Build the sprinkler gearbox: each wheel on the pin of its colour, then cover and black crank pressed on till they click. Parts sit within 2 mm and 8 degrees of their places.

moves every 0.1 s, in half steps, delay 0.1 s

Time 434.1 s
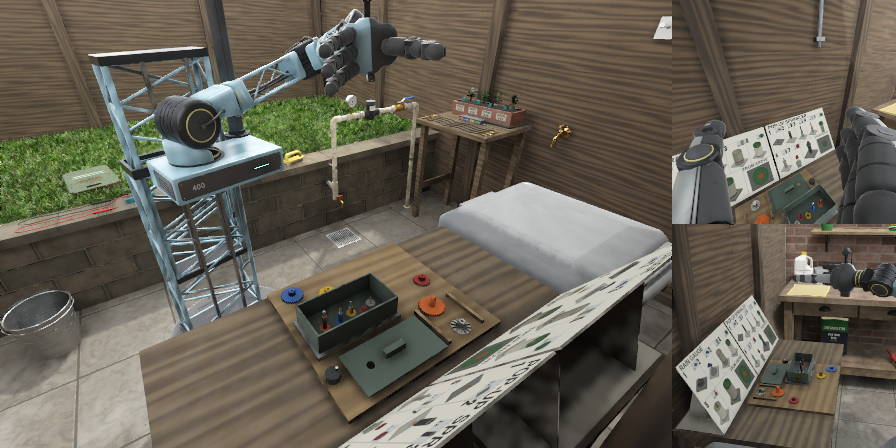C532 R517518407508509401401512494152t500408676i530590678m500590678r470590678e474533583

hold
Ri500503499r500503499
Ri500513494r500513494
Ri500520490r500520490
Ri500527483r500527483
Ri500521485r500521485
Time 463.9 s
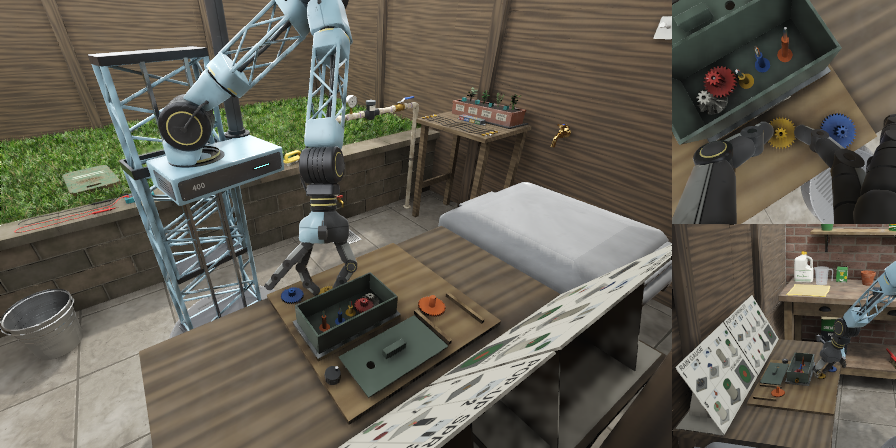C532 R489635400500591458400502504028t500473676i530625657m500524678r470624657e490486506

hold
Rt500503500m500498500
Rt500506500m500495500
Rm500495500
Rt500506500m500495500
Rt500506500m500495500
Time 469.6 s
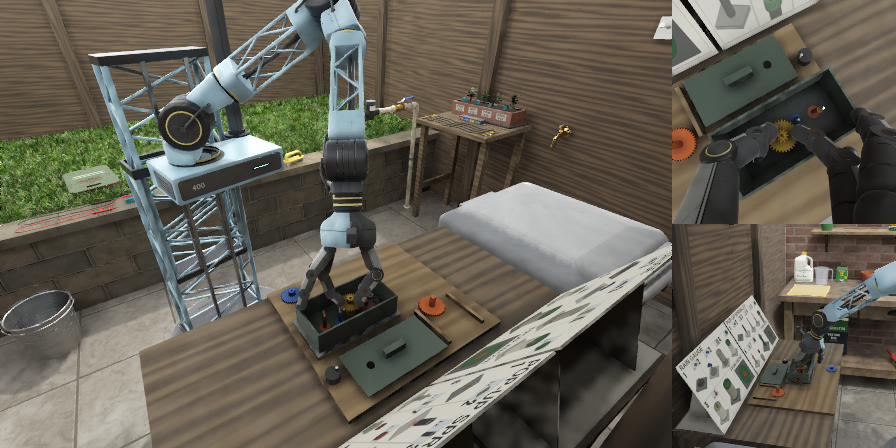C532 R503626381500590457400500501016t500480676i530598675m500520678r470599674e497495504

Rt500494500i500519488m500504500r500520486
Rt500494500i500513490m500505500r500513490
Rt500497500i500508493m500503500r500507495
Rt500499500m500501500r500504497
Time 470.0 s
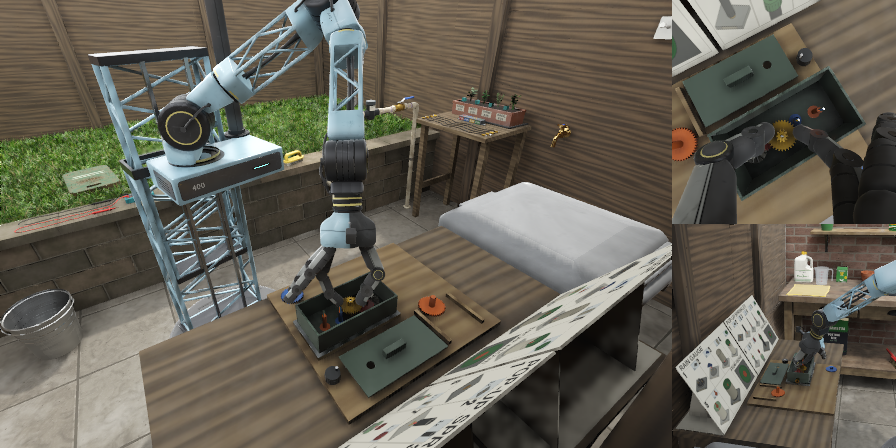C532 R502626380500590457400500501025t500475676i530621660m500523678r470622658e497495504

Rr500501499
Ri500503497
hold
Ri500503497
Rt500501500
hold
R497490500
R494472501
R479460509502494501500t500496500m500503500
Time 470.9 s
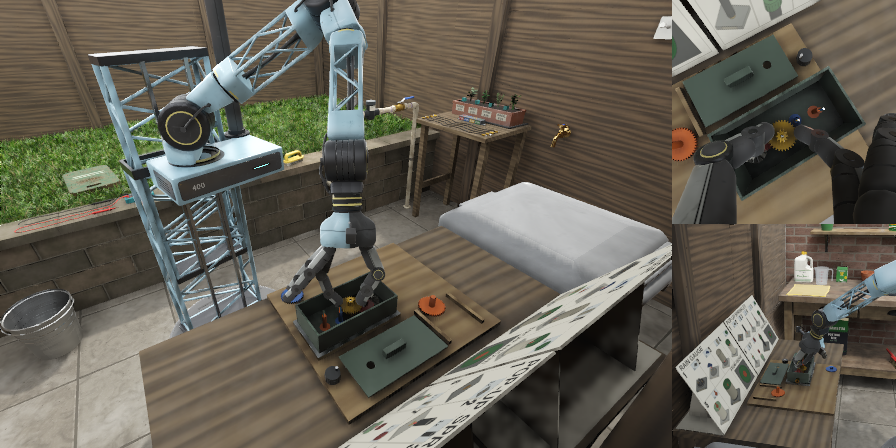C532 R502625380500590457400500501025t500475676i530622659m500524678r470625657e496495504

R454460523503486500500e459444509
R432472532503480500500m500503500e445430497
R424490536503476500500e434416472
R423504535503476500500e423408446
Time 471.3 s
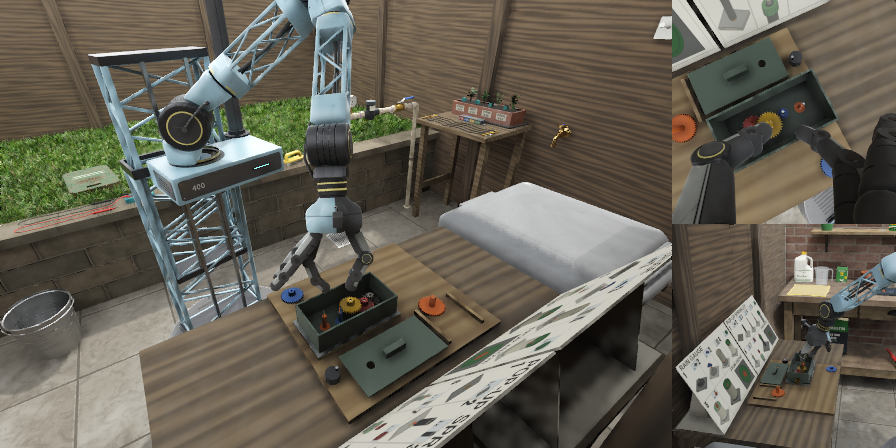C532 R495618385504591458400501493031t500472676i530622659m500526678r470625657e489485505

R426510533503478500500
R433510531504480501500e443446453
R439510530504480501500e482484487
R439522530504480501500e518518506
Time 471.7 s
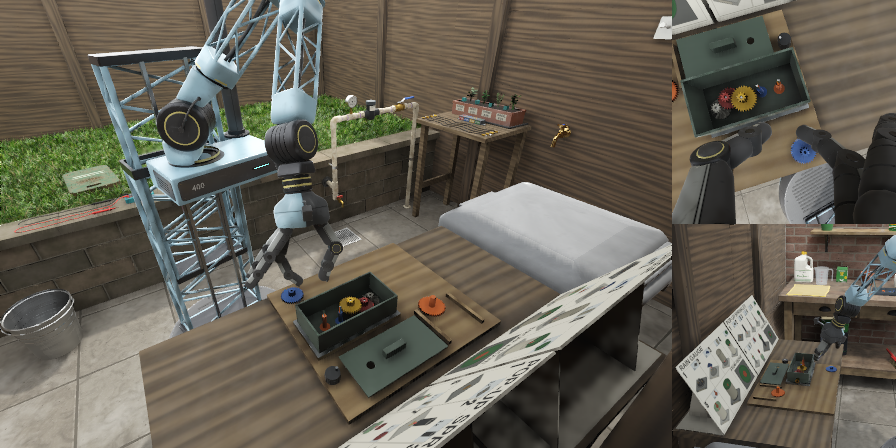C532 R480619391511591460403501477032t500471676i530622659m500527678r470625657e474468495

R440534531503480500500e541538505
R453542520502486501500
R473542510
R489532505500498500500
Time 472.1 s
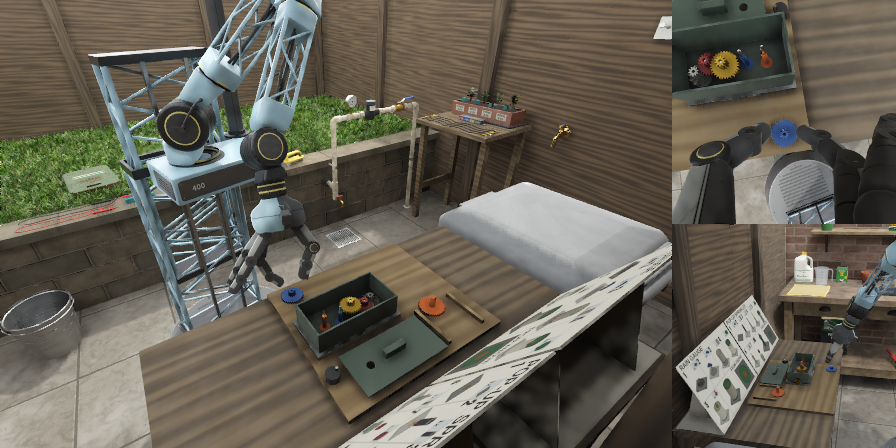C532 R469625397516592464406502465032t500471676i530622659m500527678r470625657e480474495

R496522502
R499512502
hold
R502502501
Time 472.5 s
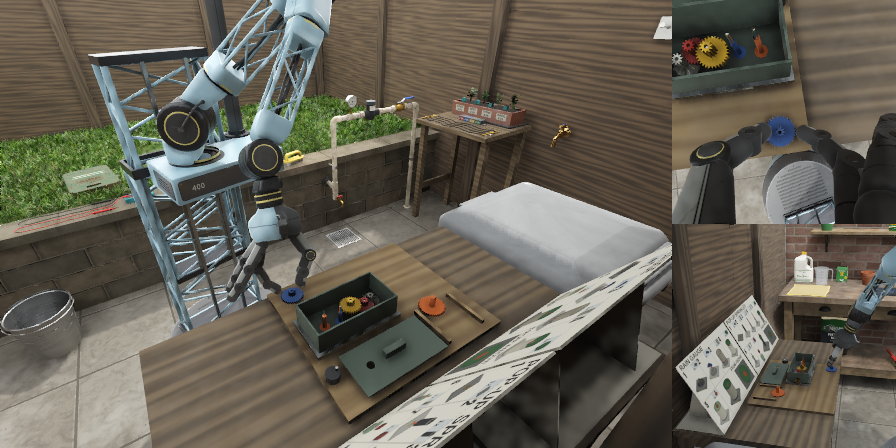C532 R468630398516592464407502464032t500471676i530622659m500527678r470625657e486481495

hold
hold
hold
R500512500
R502524501
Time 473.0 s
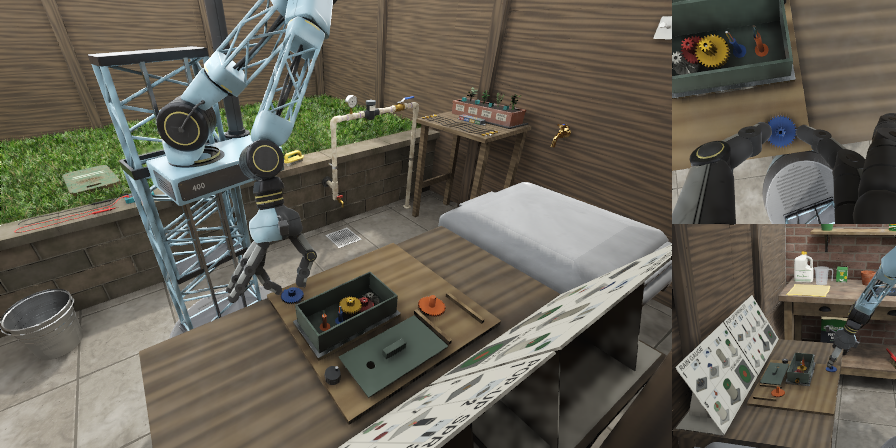C532 R468630398516592464407502464032t500471676i530622659m500527678r470625657e486481495

R502526501
R500518500
R499510502
R500506500
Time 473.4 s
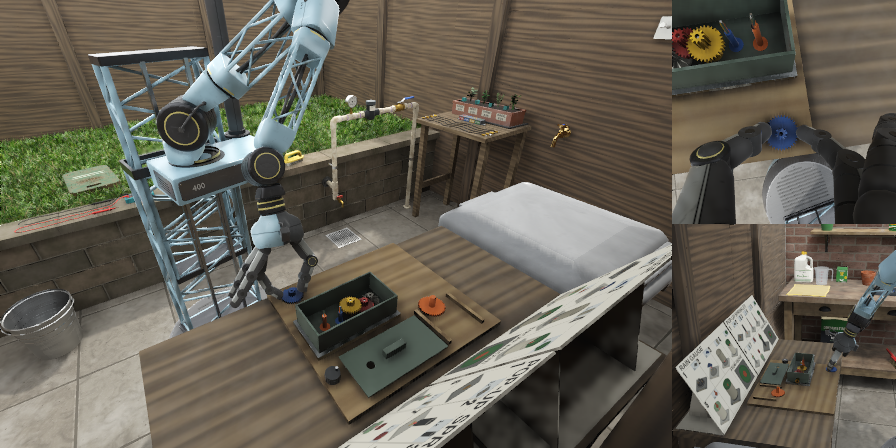C532 R468635398516592464407502465032t500471676i530622659m500527678r470625657e491486494

hold
hold
R499500502
R499502502t500501500i500503497m500499500
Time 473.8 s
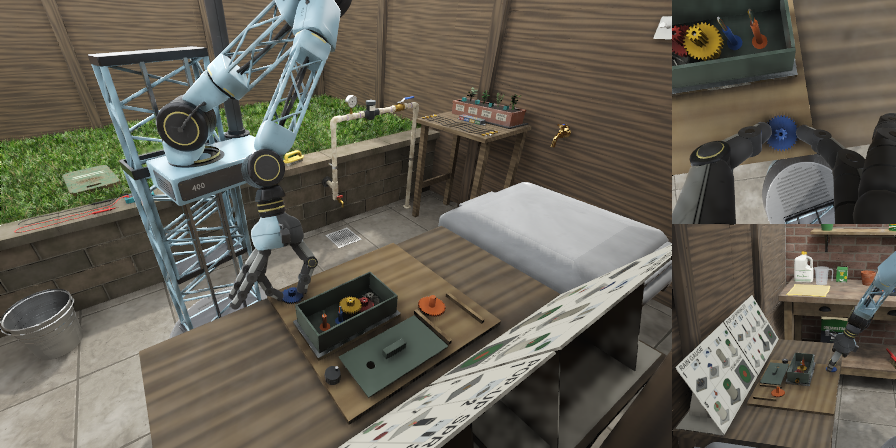C532 R468635398516592464407502464032t500471676i530622659m500527678r470625657e491487494

Rt500504500m500495500
hold
Rt500504500i500503497m500495500
Rt500504500m500495500
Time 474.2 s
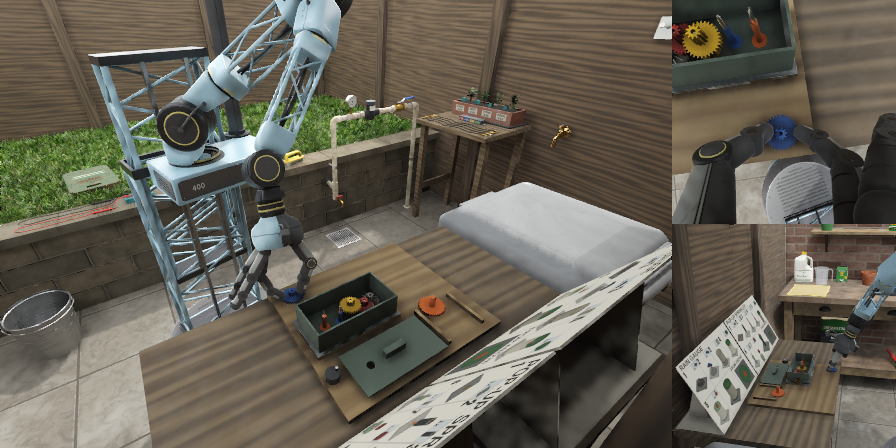C532 R468636398516592464407502464025t500474676i530621660m500523678r470625657e492487494

Rt500499500m500495500
Rt500501500m500499500
Rt500507498i500502498m500490497r500497503
Rt500513495i500498501m500482492r500494505
Rt500518493i500495504m500475489r500493506
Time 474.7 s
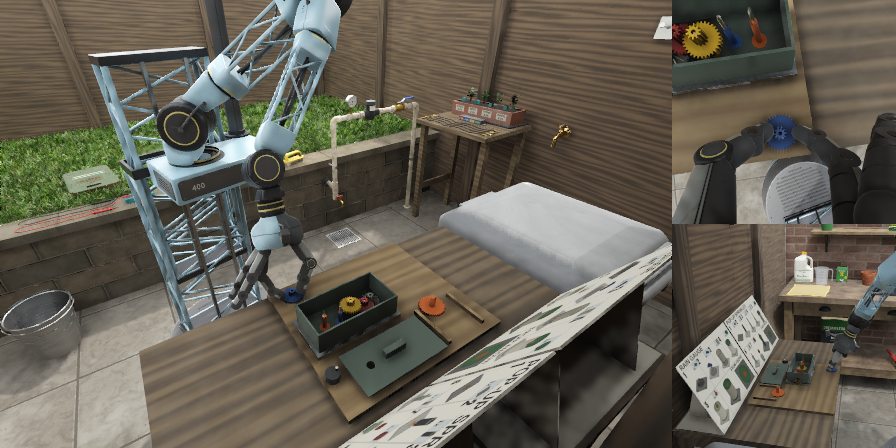C532 R468635398516592464407502464024t500474676i530620661m500521678r470623658e492487494

Ri500494505r500492506
Rt500515495i500495504m500479491r500492506
R500500500t500510497i500496503m500486495r500492506
R500492500t500508498i500496503m500489496r500492505
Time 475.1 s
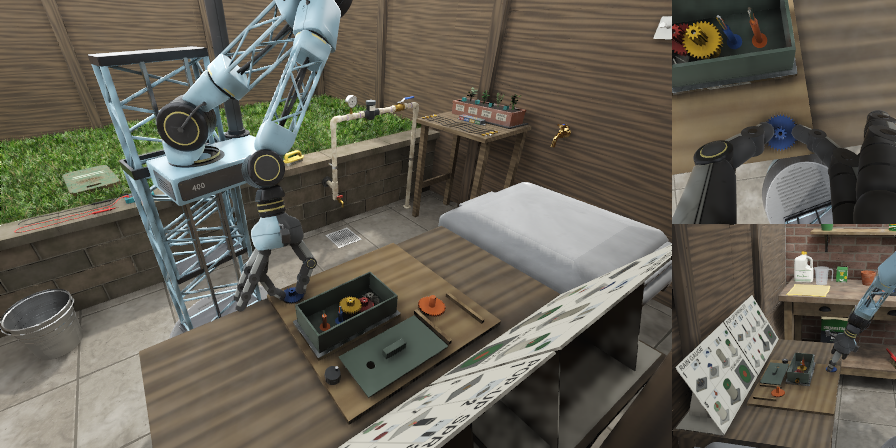C532 R468636398516592464407502464024t500474676i530611668m500521678r470614666e492487494

R500484500r500492505
R498470499r500492505
R498462499t500508497r500492505
R500462500r500492504
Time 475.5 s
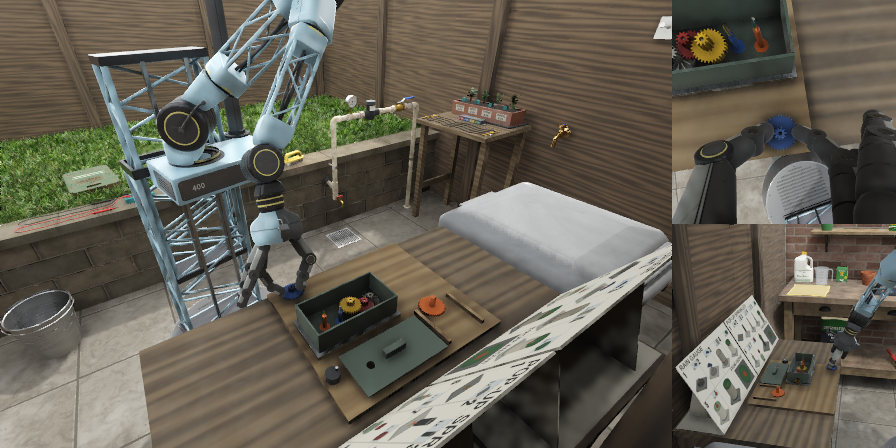C532 R468631398516592464407502464024t500474676i530608670m500521678r470604672e488483494

R500472500
R500486500r500496502
R500494500r500497501
hold
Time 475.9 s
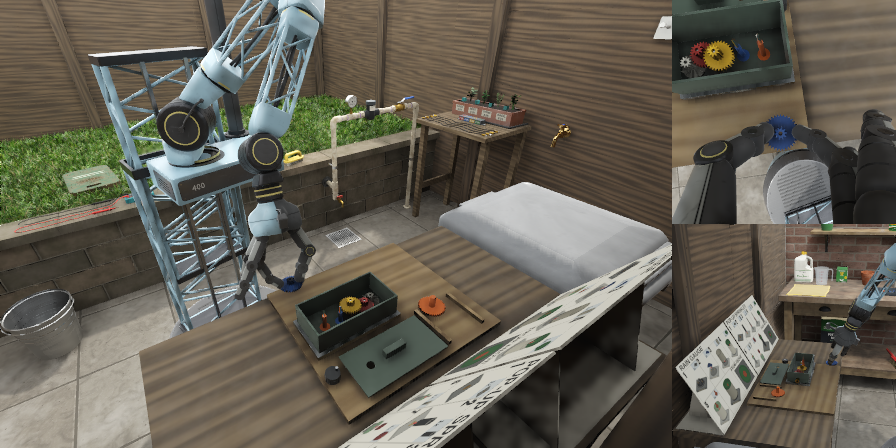C532 R468627398516592464407502464024t500474676i530608670m500521678r470597675e482476495

hold
hold
R506480495
R513464489
R525462479502508501500t500509497m500487495e440444481
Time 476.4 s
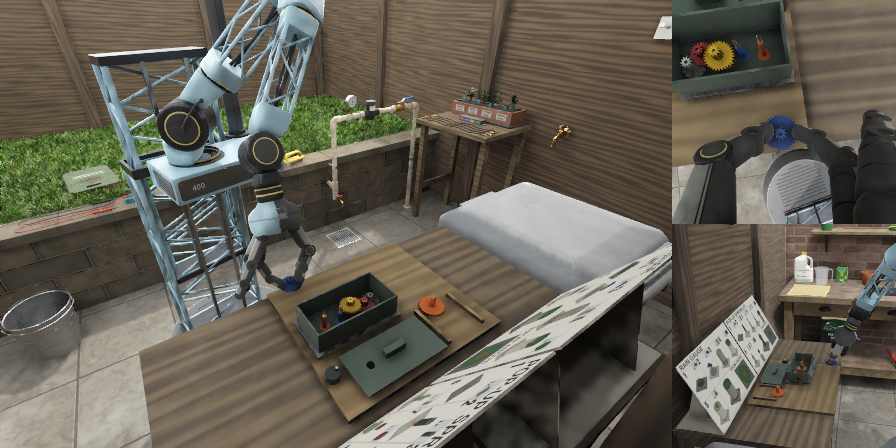C532 R468626398516592464407502464024t500474676i530608670m500521678r470595676e480474495

R534474470502518501500t500508498m500489496e452458475
R547480463500522500500t500509497m500487495e474478481
R549484459498524499500r500499501e520516507
R555490458500524500500t500508498m500489496e553546526
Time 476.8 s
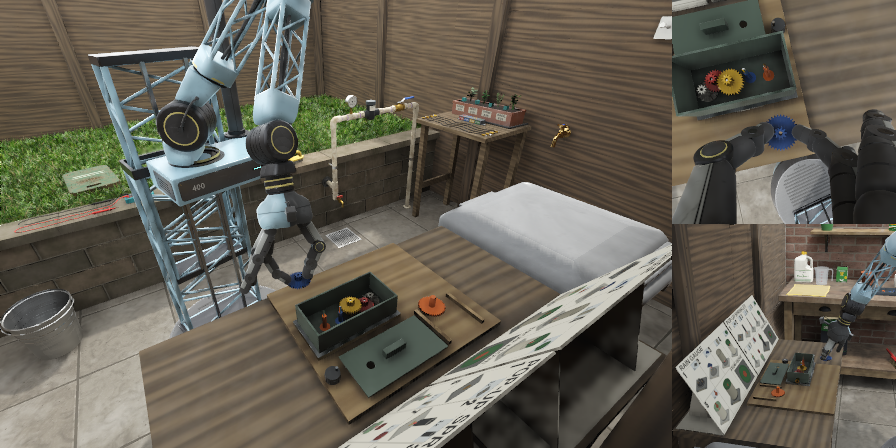C532 R475619393512592463404502473024t500474676i530608670m500521678r470595676e471466491

R558496458500524500500t500510497m500486495e570566536
R559496454500526500500t500512496m500483493
R561496450498530499500t500514495m500481492r500500499
R557498455498528499500t500516494m500478490
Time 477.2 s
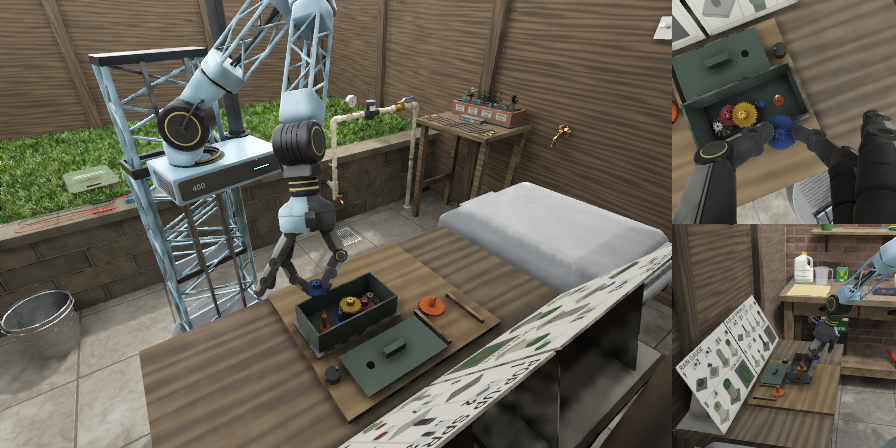C532 R486618384506592462400502490024t500474676i530608670m500521678r470594677e484478497

R548502465498520499500t500517494m500475489
R528504476498512499500r500501500
R515508483
R508508493t500515495m500479491
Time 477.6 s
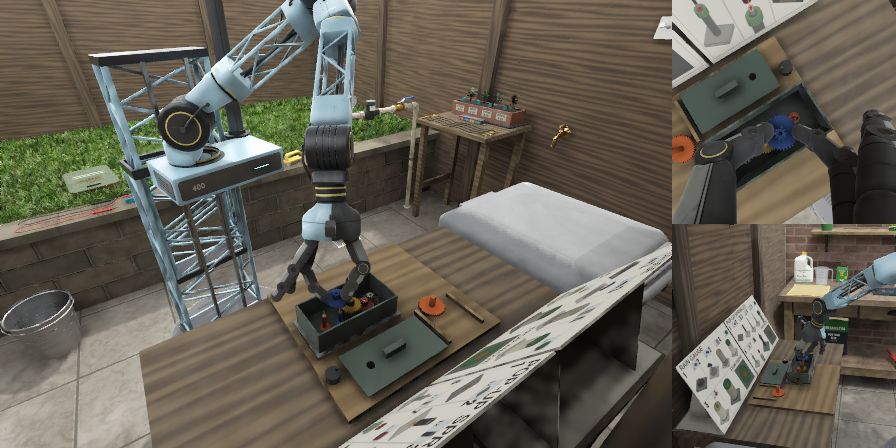C532 R495618376500592461400502506023t500474676i530608670m500521678r470594676e495492501

R504504498t500510497i500499501m500486495r500499501
R500502500t500508498m500489496
R500502500
hold
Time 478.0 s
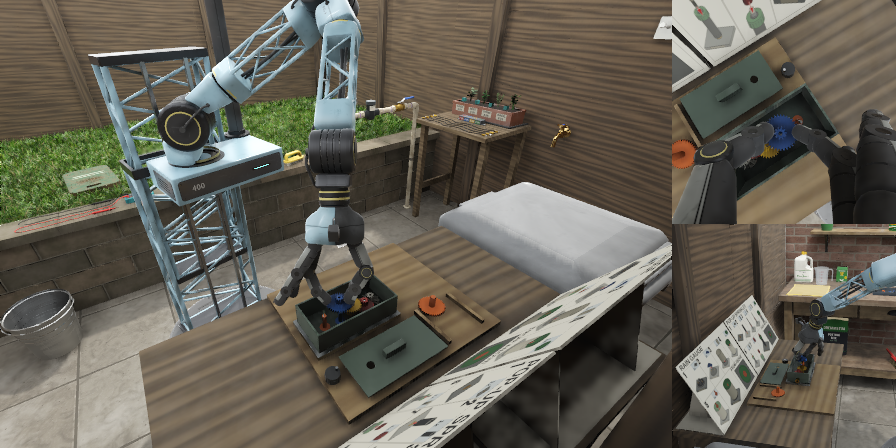C532 R496619375500592461400502506024t500474676i530607671m500521678r470594677e495493500

Rt500508497
hold
hold
R502506501
R502512501
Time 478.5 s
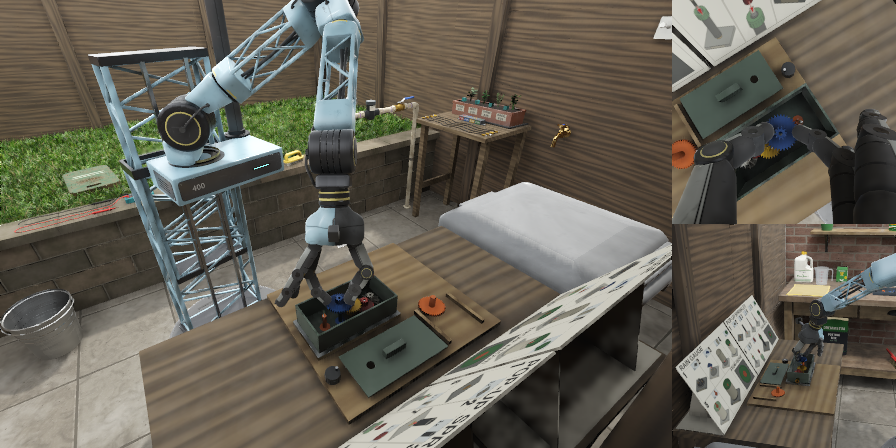C532 R496620375500592461400502506024t500474676i530606672m500521678r470594677e495493500

R502514501
R500512500
R499512502
R498514499
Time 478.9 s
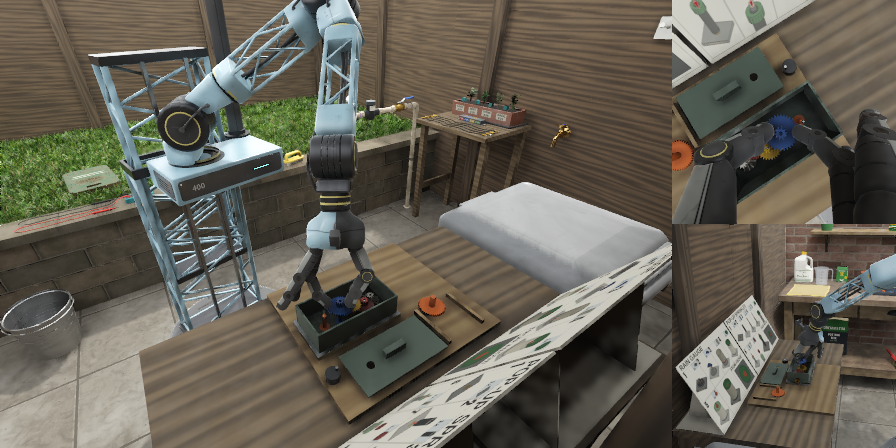C532 R497622375500592461400502506024t500474676i530606672m500521678r470594677e496494499

R498514499e510514500
R500512500e509514501
Re504508501
R500504500
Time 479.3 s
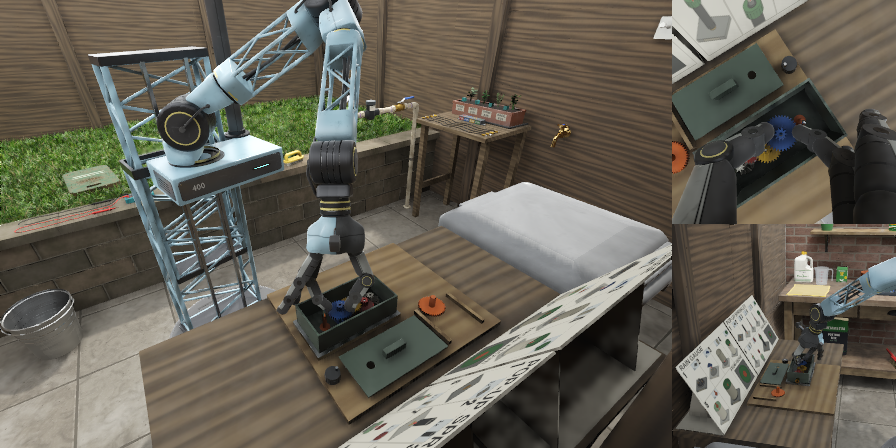C532 R497625375500592460400502506023t500475676i530606672m500521678r470594677e497496498

hold
hold
hold
Ri500503498r500501499
Rt500505498i500505496m500492497r500509496
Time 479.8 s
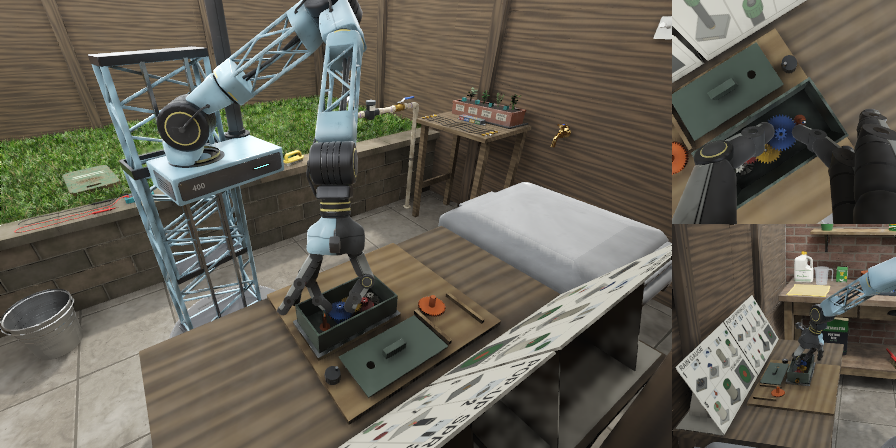C532 R496625375500592461400502506023t500475676i530606672m500521678r470594677e498496498

Rt500500499i500513491m500499499r500520489
Rt500497500m500504500r500522486
Ri500518485m500505500r500520486
Ri500513489r500514489
